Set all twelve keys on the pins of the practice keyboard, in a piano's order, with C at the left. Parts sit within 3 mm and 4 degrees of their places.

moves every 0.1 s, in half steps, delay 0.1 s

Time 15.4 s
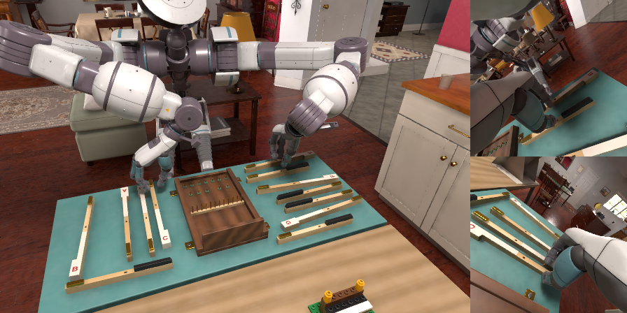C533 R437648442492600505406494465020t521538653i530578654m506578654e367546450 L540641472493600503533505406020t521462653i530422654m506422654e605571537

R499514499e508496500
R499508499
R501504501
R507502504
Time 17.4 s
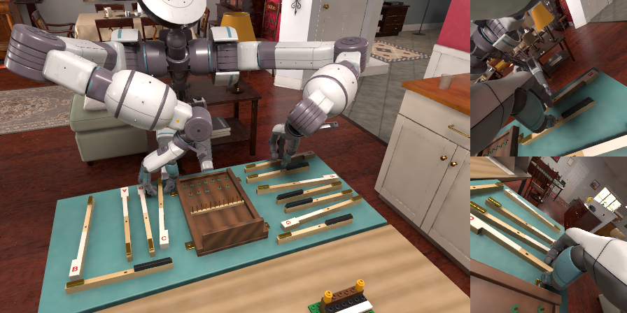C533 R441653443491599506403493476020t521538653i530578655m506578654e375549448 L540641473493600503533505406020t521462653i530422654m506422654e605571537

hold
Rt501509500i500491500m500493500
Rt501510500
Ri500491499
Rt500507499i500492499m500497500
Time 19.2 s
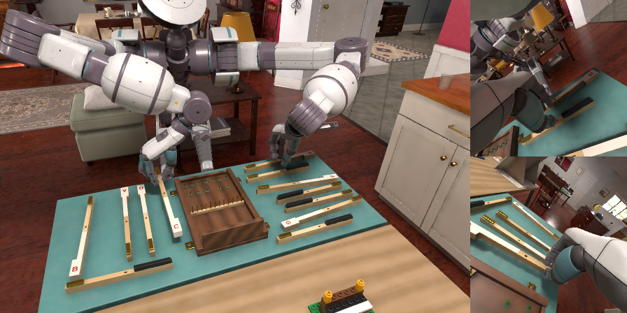C533 R443640443492600503408494461009t520542655i530570656m505573655e372541451 L540641473493600503533505406020t521462653i530422654m506422654e605571537

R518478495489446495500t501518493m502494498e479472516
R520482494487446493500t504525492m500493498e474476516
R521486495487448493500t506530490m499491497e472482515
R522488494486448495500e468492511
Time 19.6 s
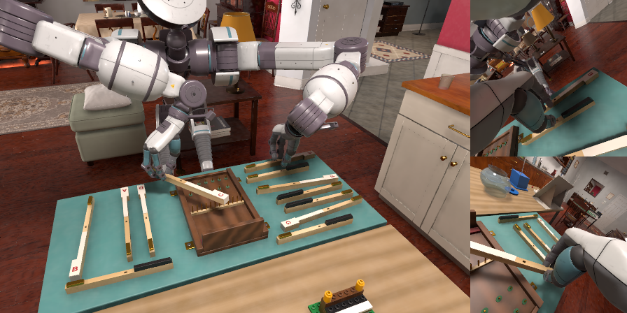C533 R448635441497600491434491426007t518544653i530569656m507574656e366534455 L540641472493600503533505406020t521462653i530422654m506422654e605571537

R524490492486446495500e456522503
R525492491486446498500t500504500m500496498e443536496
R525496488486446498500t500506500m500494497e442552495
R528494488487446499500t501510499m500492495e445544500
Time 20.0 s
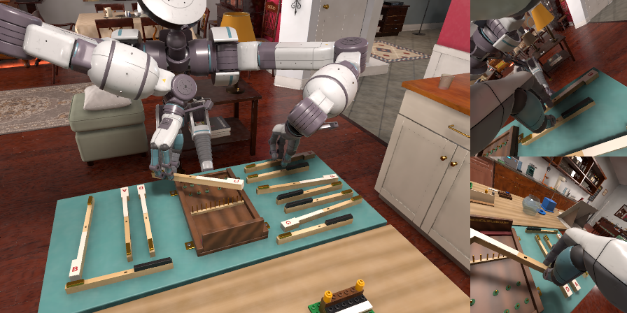C533 R454633439504598481468483407009t518541655i530568656m506573655e357540455 L540641472493600503533505406020t521462653i530422654m506422654e605571537

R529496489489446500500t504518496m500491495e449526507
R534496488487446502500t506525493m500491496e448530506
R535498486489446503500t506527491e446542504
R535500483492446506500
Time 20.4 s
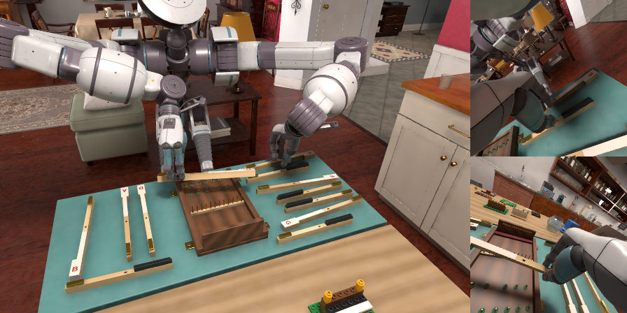C533 R460632436510597476502476403008t519541655i530568656m505571654e349544456 L540640473493600503533505406020t521462653i530422654m506422654e605571537

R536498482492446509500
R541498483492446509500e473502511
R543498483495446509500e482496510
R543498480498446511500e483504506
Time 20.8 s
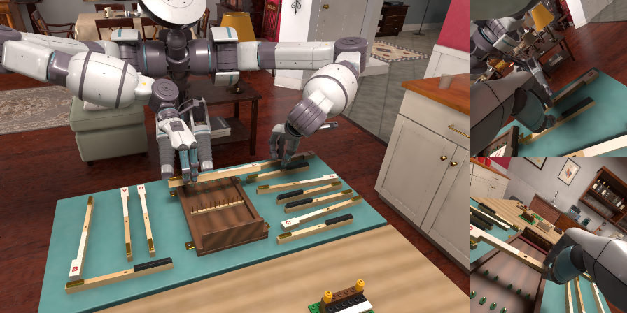C533 R469631433512596475541472413007t521544655i530571656m505571654e343547458 L540640472493600503533505406020t521462653i530422654m506422654e605571537

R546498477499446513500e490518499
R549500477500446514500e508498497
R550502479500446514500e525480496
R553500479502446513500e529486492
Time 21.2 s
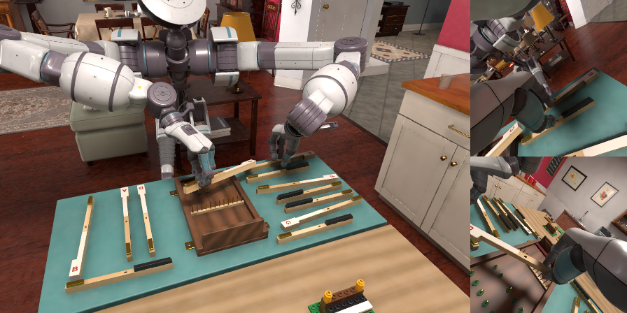C533 R480631428510597479578479441007t521544655i530571656m505571654e345545458 L540641472493600503533505406020t521462653i530422654m506422654e605571537

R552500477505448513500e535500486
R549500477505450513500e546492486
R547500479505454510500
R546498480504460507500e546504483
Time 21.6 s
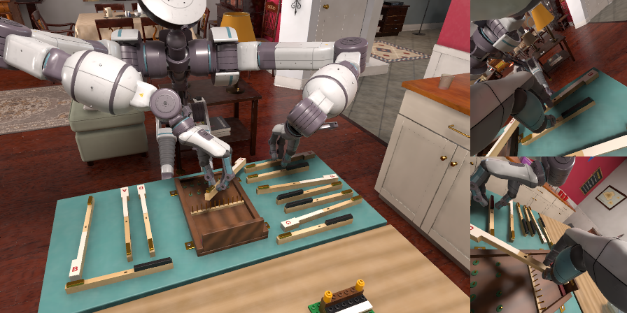C533 R490631424508598484596488473007t521544655i530571656m505571654e354542455 L540641472493600503533505406020t521462653i530422654m506422654e605571537

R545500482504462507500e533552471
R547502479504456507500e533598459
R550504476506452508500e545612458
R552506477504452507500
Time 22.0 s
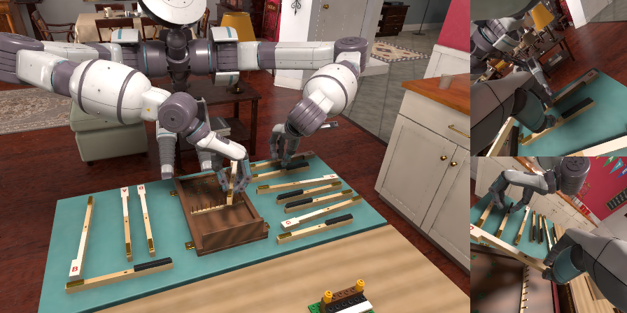C533 R499631420506599489600493499007t521544655i530571656m505571654e360553450 L540641473493600503533505406020t521462653i530422654m506422654e605571537

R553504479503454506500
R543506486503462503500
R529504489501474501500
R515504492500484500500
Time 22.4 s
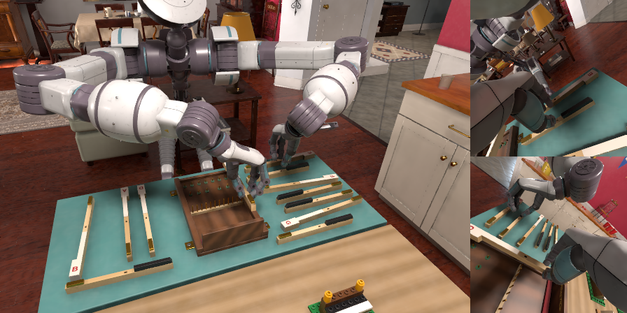C533 R509632417506600493596496529007t521544655i530571656m505571654e374570443 L540641473493600503533505406020t521462653i530422654m506422654e604571537

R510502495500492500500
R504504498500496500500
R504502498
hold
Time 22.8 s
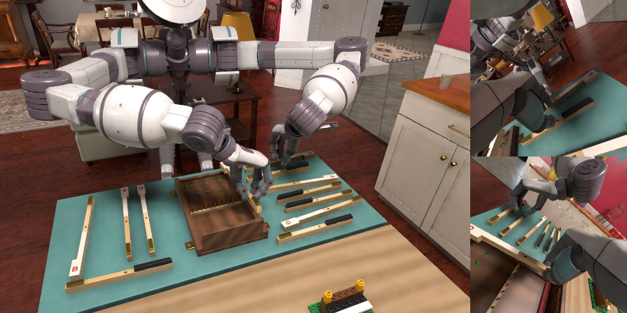C533 R511633416506600494594496535007t521544655i530571656m505571654e379574443 L540641473493600503533505406020t521462653i530422654m506422654e604571537

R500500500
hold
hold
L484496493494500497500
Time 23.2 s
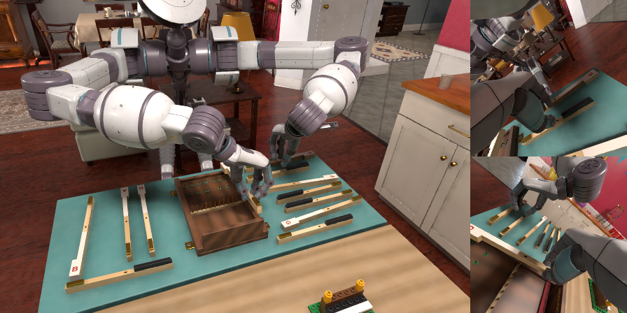C533 R511633416506600494594496535007t521544655i530571656m505571654e379574443 L540641473493600503533505406020t521462653i530422654m506422654e605571537

L466492484489500495500
L447490475491498497500
L440492468497498503500e479492455
Re503490500 L451498470503498506500e476494455
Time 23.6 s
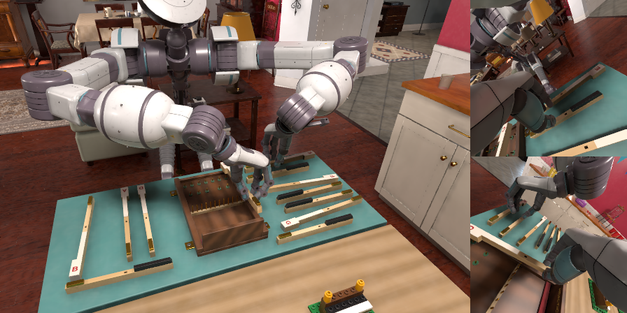C533 R511633416506600494594496535007t521544655i530571656m505571654e379574443 L530639468495600498533500406020t521462653i530422654m506422654e601569530

L467506477504498507500e482502464
L483508489504500507500e489504479
L491508497
L497506500
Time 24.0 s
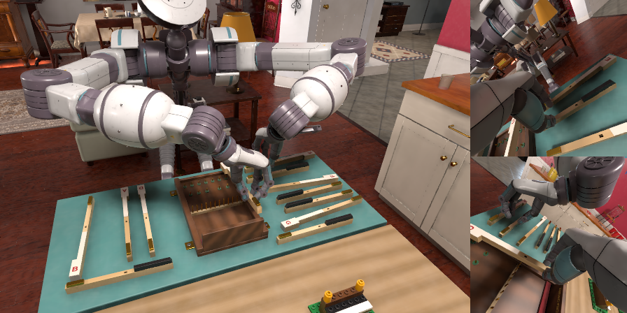C533 R511633416506600494594496535007t521544655i530571656m505571654e379573443 L525640465491600501534504406020t521462653i530422654m506422654e599569525

L499504501500500500500
L500502500
hold
hold
hold
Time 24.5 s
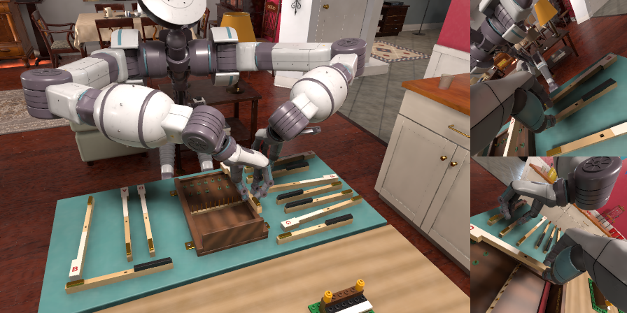C533 R511633416506600494594496535007t521544655i530571656m505571654e379573443 L525641465491600501534504406020t521462653i530422654m506422654e599570525

R501504499503500506500 L500514500501500501500
R503510497507500510500 L501528499
R506516497507500510500 L501536499503500500500
R503518497 L501534499501500501500
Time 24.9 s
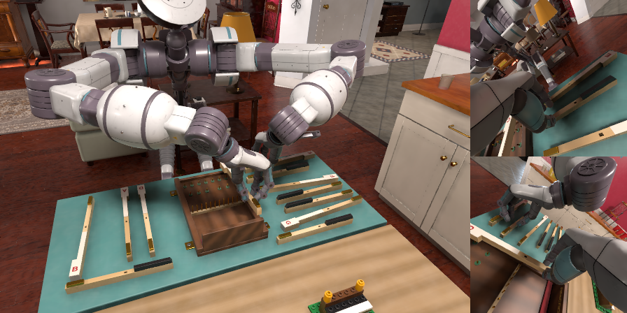C533 R511634415502600497594499535007t521544655i530571656m505571654e382573442 L525645465490600502534505406020t521462653i530422654m506422654e599571524

R500518500 L500530500
R499518501 L499524501500500500500e497502494
R500518503 L499514501e497500494
R500518500
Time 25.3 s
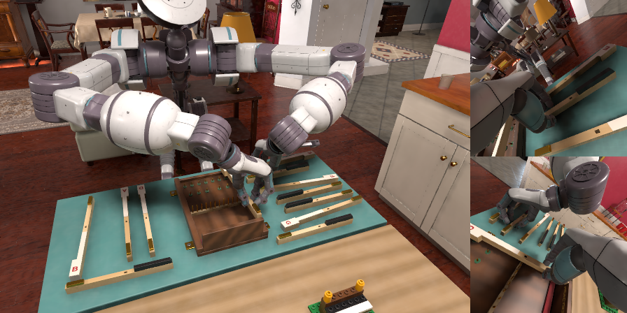C533 R511639415501600498594500535007t521544655i530571656m505571654e383576442 L525651465490599503533506406020t521462653i530422654m506422654e598574523

R499518499
R501514499501500501500e504502501
R500516500e504502501
R500514500
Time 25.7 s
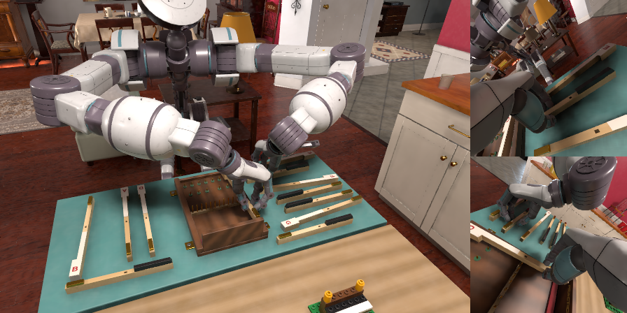C533 R511642415500600498594500535007t521544655i530571656m505571654e384577442 L525651464490599503533506406020t521462653i530422654m506422654e598573523

R499516499
R501512499
R500506500t500507498m502500501
Rt500511496
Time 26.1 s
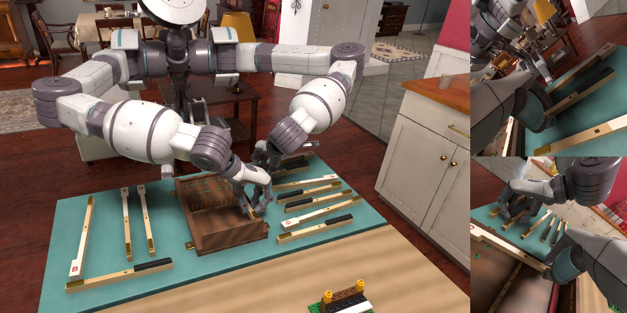C533 R511645415500600499594500535007t521544655i530571656m505572654e384578442 L525651464490599503533506406020t521462653i530422654m506422654e598573523

Rt501515494m503500501
Rt501519492m501499500
Rt502523491m500498499 Lt501491500i500509500m500507500
Rt503526490m498497498 Lt501490500
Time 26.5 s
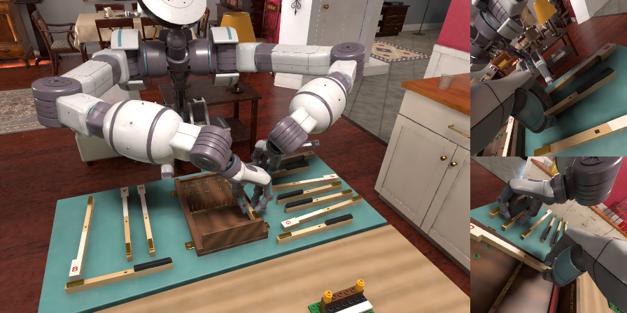C533 R511645415500600498594500535008t521543653i530571656m508573656e384579442 L525651465490599503534506406020t522462653i530422655m506422654e598573523

Li500509499
R500500500500500500500 Lt500492499i500507499m500503500
Rt499506500m499497499 Lt500488498i500510499m500504500
Rt499509500m500496498 Lt500484496m500505499
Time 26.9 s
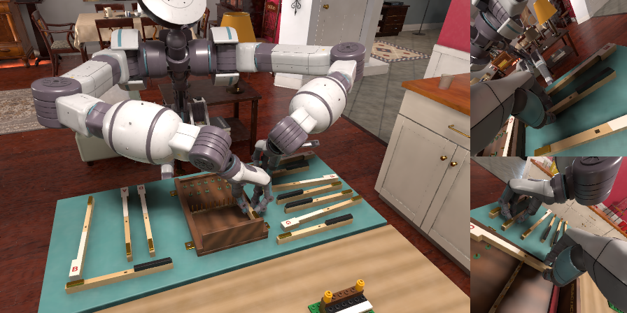C533 R511645415500600499594500534008t521544653i530572657m506573655e384579442 L525651465490599503534506406008t522456654i530428656m506427655e598573523

Rt500513499m500495498 Lt500481494i500513496m500506498
Rt501519496m501495498 Lt500479493i499515495m500507497
Rt501524493 Lm500508496
Rt500521493
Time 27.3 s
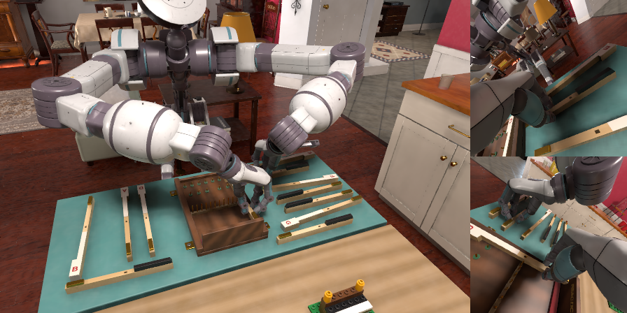C533 R511645415500600499594500534008t520543656i530571656m506572655e384579442 L525651465490599503534506406007t522455655i530429657m505428655e598573523

hold
hold
Rt499503499i500493498m500499500
Rt500500501i500501500m500500501 L500500500
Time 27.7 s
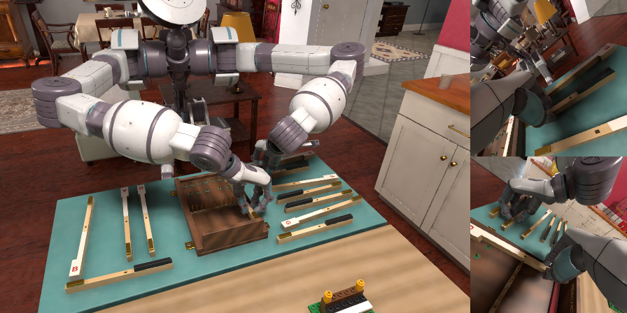C533 R511645415500600498594500534007t520544655i530571657m506572655e384579442 L525651465490599503534506406007t521456655i530429657m505428655e598573523

Rm500501500 L499484499
Rt500501500i500501500 L498464496500496500500
Rt500500499i500501500m500501499 L492450482494482497500
R500496500m500501500 L486450465489466495500
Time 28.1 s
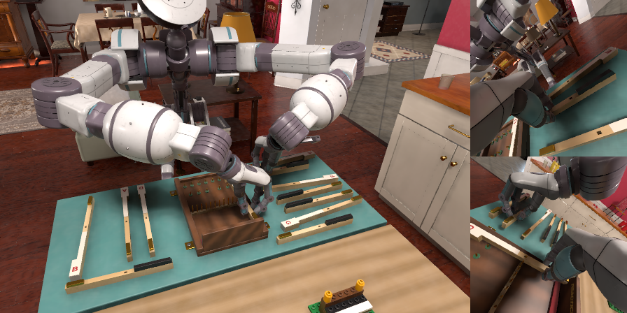C533 R511645415500600498594500535011t520542656i530573657m506573655e384579442 L525646464490600502536505407007t521456655i530429657m505428655e598572523

R500480500t500496499i500505499m500505500e500496500 L482458455483456495500e506478517
R494462500t501493498i500506499m500508500e489480503 L480470451479452494500e505478521
R466456493493500493500t501494498i500506498m500509499e452476504 L479476450476450494500e512484522
R433460484484500485500t501498499i500502499m500505500e407482511 L479480450474450498500e508488524
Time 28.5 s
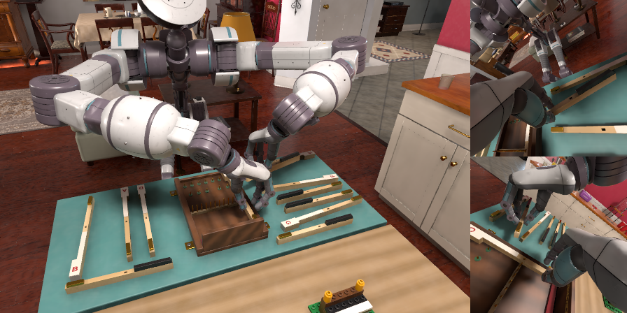C533 R510640415501600498594500535021t521537654i530578656m506580655e383577442 L521638453497599487564492424007t521456655i530429657m505428655e599568526

R407472476477500481500m500501500e377494519 L476480447479450502500e506492520
R397488472474500481500t500502500i500499500m500498500e371504527 L474484443483448506500e503498511
R394500469476500485500m500497500e378510531 L477488440489448512500e503500506
R394506469480500492500m500497500e392514533 L480488437493448516500
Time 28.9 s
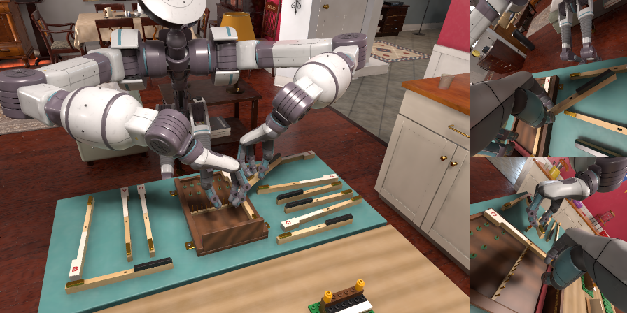C533 R488635408515596478593494535022t521537654i530579655m506581655e353575448 L515633440503596473590486458007t521456655i530429657m505428655e600566529

R396506468m500497500e408510534 L481488435501448517500
R394510466499502501500 L481488435506448520500
R394512464504500501500 L480492434510448518500
R397516463508498500500e441526527 L480496434513450515500e483492468
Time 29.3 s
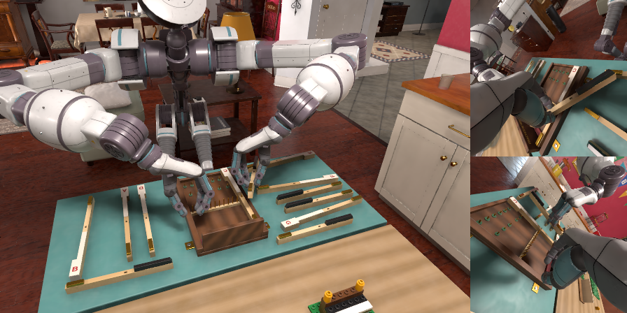C533 R469636402516595473594494535020t521537654i530578655m506578655e339577453 L511631428500597477600497491007t521456655i530429657m505428655e599565527

R401516465508498497500e446526529 L480498440513452510500e478482468
R413516470505498494500e451530528 L481498447510456507500e478480474
R434516479504498493500e462528522 L486500462507468504500e484484479
R457514487501498496500e476516516 L492504473503478503500e487486488
